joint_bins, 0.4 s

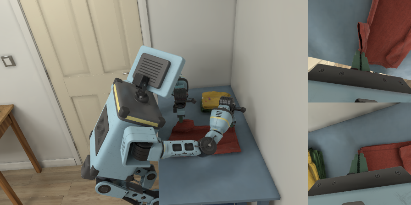R joints 104 5 -53 67 49 -97 59, 664 -30 53, 25 11 -96, -18 -97 -16, 3. L joints 129 21 -83 123 100 -99 89, 363 57 109, 0 8 -100, -23 -97 -8, 3. Torso joints 317. Base. Camera 33 -1181 1157, 12 81 -57, 97 -21 -11

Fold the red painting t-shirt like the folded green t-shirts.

119 141 136 147 133 133 127 12 137 99 122 111 134 129 140 0 130 128 128 128
